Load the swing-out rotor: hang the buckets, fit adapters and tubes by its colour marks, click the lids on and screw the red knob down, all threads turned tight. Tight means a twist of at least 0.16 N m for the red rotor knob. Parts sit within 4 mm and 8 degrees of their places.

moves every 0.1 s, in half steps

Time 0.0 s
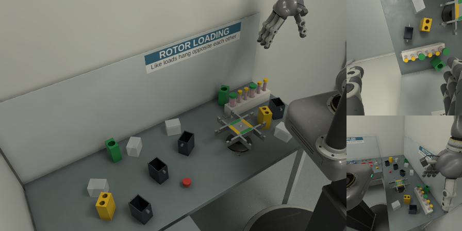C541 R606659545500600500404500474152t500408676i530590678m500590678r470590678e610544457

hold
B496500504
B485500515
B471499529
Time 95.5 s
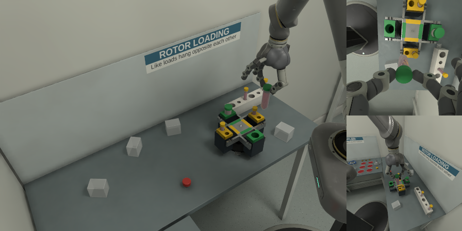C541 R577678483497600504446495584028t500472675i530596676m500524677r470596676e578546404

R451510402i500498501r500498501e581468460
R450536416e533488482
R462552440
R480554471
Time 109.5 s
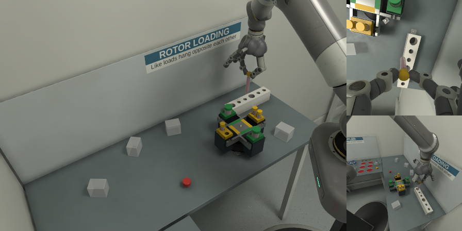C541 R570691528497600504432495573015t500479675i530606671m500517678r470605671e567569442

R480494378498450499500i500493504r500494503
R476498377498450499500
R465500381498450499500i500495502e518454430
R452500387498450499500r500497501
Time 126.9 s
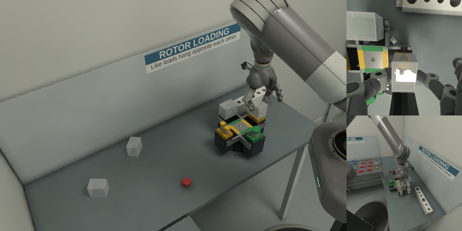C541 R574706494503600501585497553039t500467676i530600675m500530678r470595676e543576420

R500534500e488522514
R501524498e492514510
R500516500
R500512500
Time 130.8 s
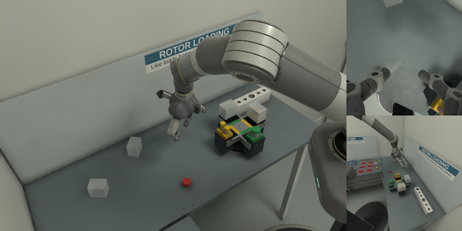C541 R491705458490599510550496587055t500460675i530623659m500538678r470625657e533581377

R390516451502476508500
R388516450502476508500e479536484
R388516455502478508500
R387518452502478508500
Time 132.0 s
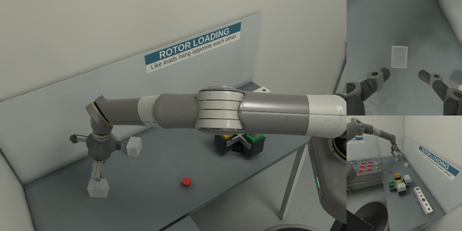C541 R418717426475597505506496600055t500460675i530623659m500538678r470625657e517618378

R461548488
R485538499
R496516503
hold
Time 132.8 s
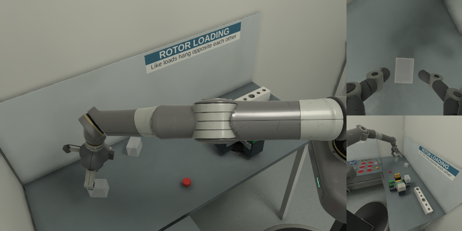C541 R413725424474596505505497600055t500460675i530623659m500538678r470625657e516626382

R503534504
R503546504500504500500
R501546503t500504500i500502498m500496500
R502538501m500495500
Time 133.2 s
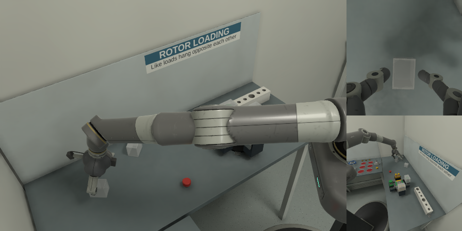C541 R413735425474597505508497600052t500461675i530622659m500537678r470625657e515632383

R500526500t500504500m500495500
R500514500t500504500m500495500
Rt500504500m500495500
Rt500504500m500495500
Rm500494499r500499501
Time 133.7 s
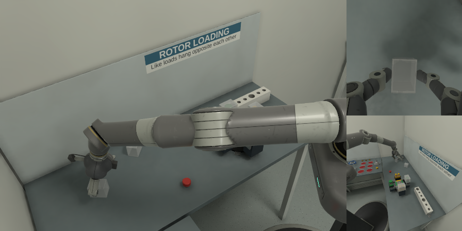C541 R413737425474596505508497600043t500465676i530622660m500532678r470625657e515635384

Rt500512497i500499500m500480494r500494505
Rt500521493i500496503m500468487r500493506
Rt500524492i500493505m500465485r500492506
Rt500525492i500494504m500464486r500492506
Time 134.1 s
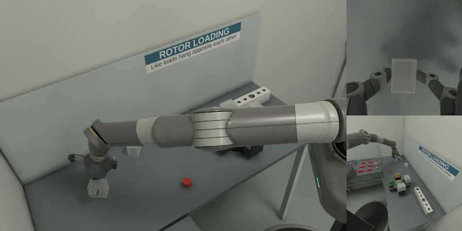C541 R413737425474596505508497600039t500466675i530612668m500529677r470617663e515635384

R502494501i500496503m500465486r500492506
R510472503r500492505
R521450507500502500500i500501499r500492505
R545446518500504500500r500492505
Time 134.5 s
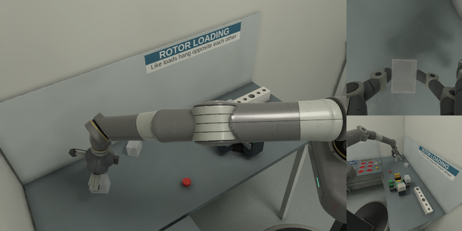C541 R417730426474596505509497600039t500467675i530607671m500529678r470608669e516628381

R571460528501508498500r500492505e513422464
R587468532499512497500i500502498r500492505e520420463
R602468535500518500500r500492504e523418467
R612466541500524500500
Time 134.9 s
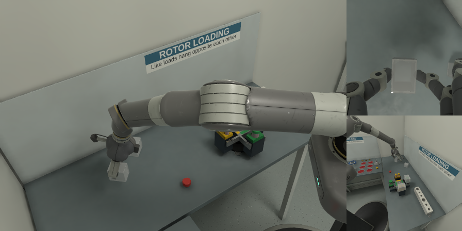C541 R437723433474596508520497598039t500467675i530602674m500529678r470598675e520609374

R618466542499530497500
R619464545499532497500r500497501
R620464547501532498500
R619464545501532498500
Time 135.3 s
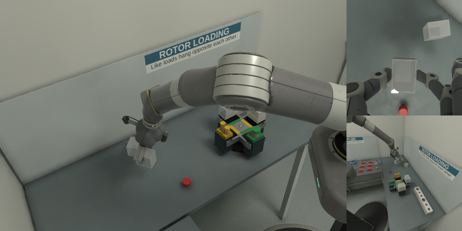C541 R464715443476596514542497591039t500467675i530602674m500529678r470595676e527592370

R619464545499534497500e529452489
R618464546499534497500e528458490
R618464546499532497500
R618464546501532498500
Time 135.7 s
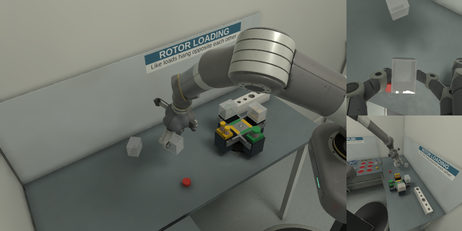C541 R490707453481596519563498578039t500467675i530602674m500529678r470595676e535580370

R618464546501532498500
R618464546499532497500
R618464546499532497500
R618464546501530498500
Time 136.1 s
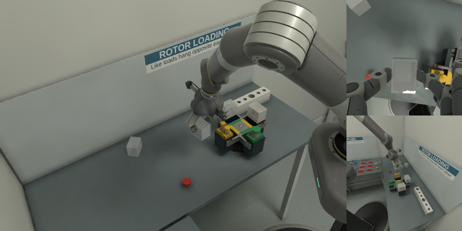C541 R516699463486596522580497560039t500467675i530602674m500529678r470595676e542570372

R616464545501524498500e526470519
R605472541501516498500
R576492532
R546506520501504498500
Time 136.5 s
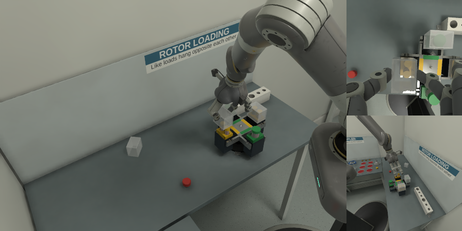C541 R537695470488596524585497552039t500467675i530602674m500529678r470594676e548563379

R519506511
hold
hold
R501500503498500499500
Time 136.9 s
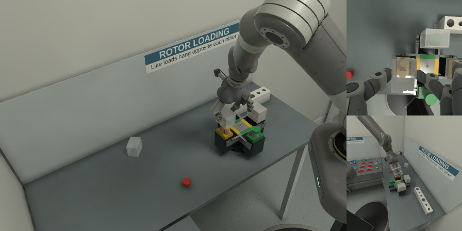C541 R538696471489596524585497552039t500467675i530602674m500529678r470594676e548563380

R502506505
R503518504
R502530501
R502542501
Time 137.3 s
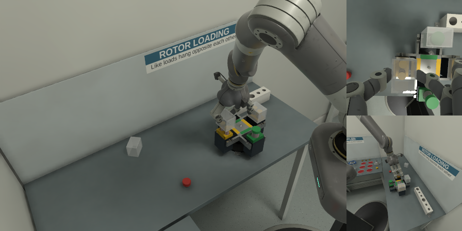C541 R538700471489597523585497552039t500467675i530602674m500529678r470594676e546565383

R500546500
R500542500
R500534500
R500524500
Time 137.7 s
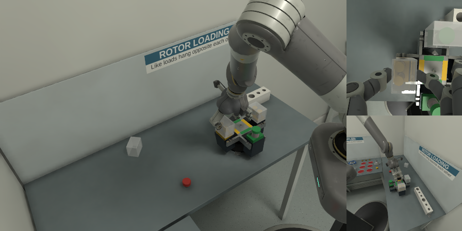C541 R538709471489597523585497552039t500467675i530602674m500530678r470594676e541569389

R503520499
R504522502
R505522503499500497500
R505526503
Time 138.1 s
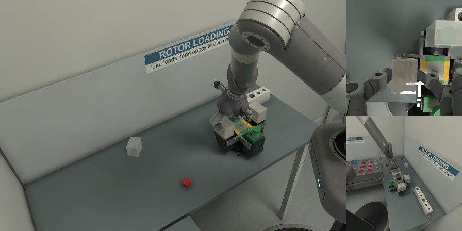C541 R538710471488597523586499552039t500468674i530602674m500530678r470594676e541569390

R504528502
hold
hold
hold
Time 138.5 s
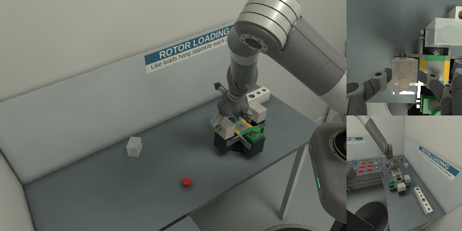C541 R538712472489597523586498552039t500467675i530602674m500530677r470594676e540571391

R500504500
R500496500t500518495i500505497m500472491
R500496500t500506499i500502499m500490498
Rt500500499i500501500m500501500
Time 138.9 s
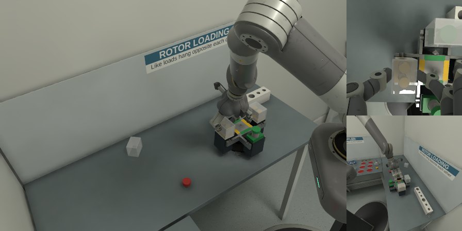C541 R538711471489597523586497552041t500466675i530603674m500530678r470594676e541570390

Rt500498500i500499500m500502500
Rt500497499m500503499
Ri500498501
Rt500498500i500501500m500503500r500506497
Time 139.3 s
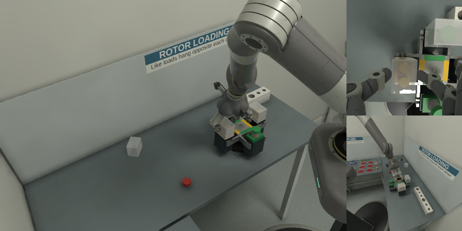C541 R538711471489597523586497552046t500463675i530601674m500533677r470595676e541570390

hold
R500494500t500495501i500507496m500505501r500509495
R497468501t500488501i500514490m500512501r500514492
R491442500500494500500i500512492m500511500r500515491
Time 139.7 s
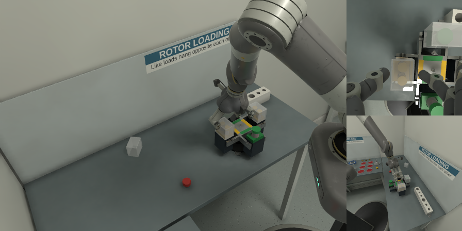C541 R538706472489597523585497552061t500457676i530609670m500541678r470607670e542568388

R463432500498472499500i500515489r500514491
R434442505495448497500m500504500r500512492
R422474510494430494500i500509492r500509493
R428504511495418493500i500505496r500507494e495506552
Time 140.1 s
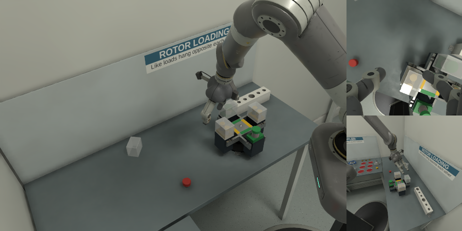C541 R524697472484598514555497584072t500451676i530619662m500547678r470621660e548563389

R434518507495414493500i500505496
R438520505498414492500r500505496
R438520505499414493500i500504496r500505496
R436522504499414493500
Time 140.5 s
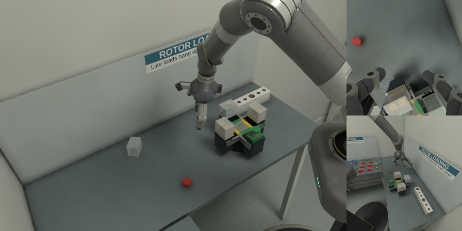C541 R510701473486599502490497599072t500451676i530623658m500547678r470623659e545567401

R438522505499416493500r500503497
R438520505502416492500
R438520505506414494500e477536526
R437522502506414497500e476536523
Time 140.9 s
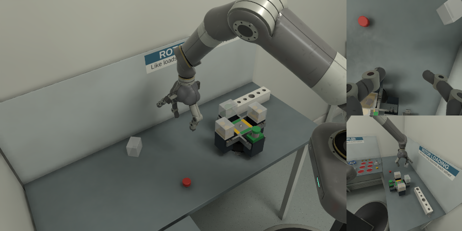C541 R498705474492600497437497577072t500451676i530624657m500547678r470624657e540574409

R437522502506416497500
R438520505508416498500
R439522503508414498500
R439522503510414499500
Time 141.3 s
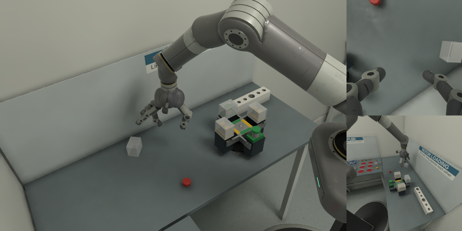C541 R482711475497600499401498513072t500451676i530624657m500547678r470625657e536582414

R439520503509414500500
R439520503508416502500
R441522504509416505500
R440522501508414507500e494528524
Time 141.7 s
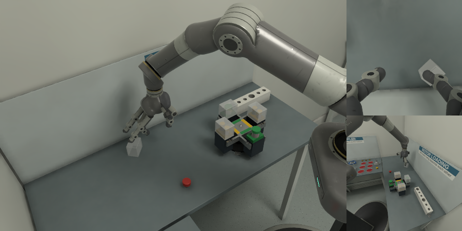C541 R469716476495600503414497449072t500451676i530624657m500547678r470625657e534589420

R439520503507414508500e495532529
R436522504505416507500
R426526505504420509500
R415530506502426508500
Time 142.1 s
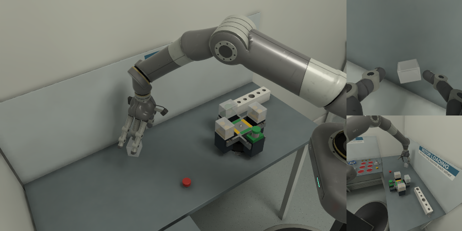C541 R453721477488599501462496408072t500451676i530624657m500547678r470625657e532599428

R422528505503450506500
R439522503502476505500
R466512500500492504500
R490504501
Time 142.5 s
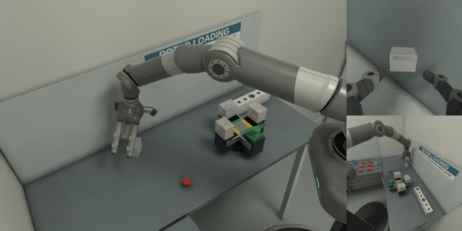C541 R442725477486599499480496402072t500451676i530624657m500547678r470625657e529615432

hold
R500498500500500500500
hold
hold
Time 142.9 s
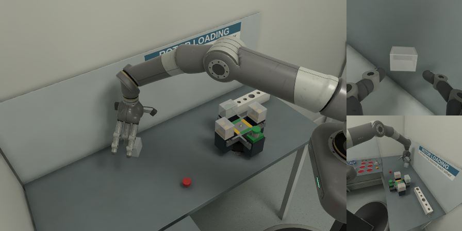C541 R442725477486599499480496402072t500451676i530624657m500547678r470625657e529615432

R503516499
R503534499
R503546499
R502546501t500504500m500496500
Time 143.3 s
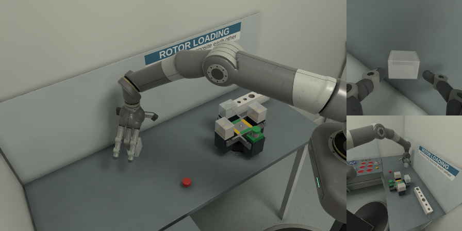C541 R442733477486599499479496402072t500451676i530624657m500547678r470625657e528619433

R500536500t500505500m500495500
R501528498m500495500
R500514500t500505500m500495500
R500504500t500505500m500495500
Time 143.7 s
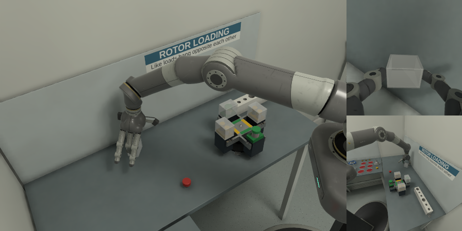C541 R442738477486599499479496402062t500456676i530624657m500542678r470625657e528624433

Rt500505500m500495500
Rt500504499i500499501m500493498r500499501
Rt500513498i500495505m500478495r500494505
Rt500522494i500493506m500465489r500493506
R500494500t500525493i500493506m500463488r500492506
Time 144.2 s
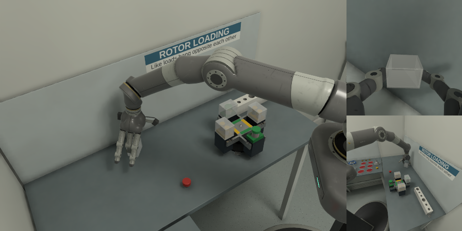C541 R442738477486599499479496402058t500458676i530621660m500539678r470620661e528624433

R505474498t500527493i500492506m500463488r500492506
R515452494i500492506r500492506
R538442489500502500500i500492506m500462488r500492505
R561444483500504500500i500492505r500492505
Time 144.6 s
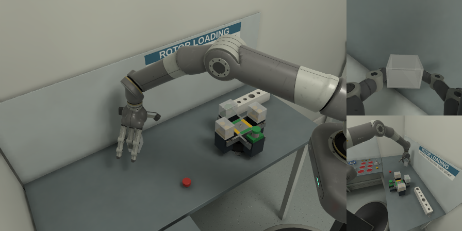C541 R446729476486599500479497402057t500459675i530612667m500539678r470611667e530611432

R576446478500508500500i500492505r500492505e534386480
R590446474500514500500i500493504r500492505e539388474
R598444471499520497500i500493504r500492505e548392471
R603442470499522497500i500494503r500492504e552398467
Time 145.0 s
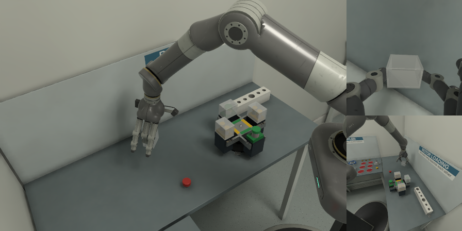C541 R465717470485599502469497405057t500459675i530603673m500539678r470602673e539586427

R603440470498524499500e557404463
R604440468498526499500i500496502
R605442471499526497500i500496502r500497501
R606444473497524496500
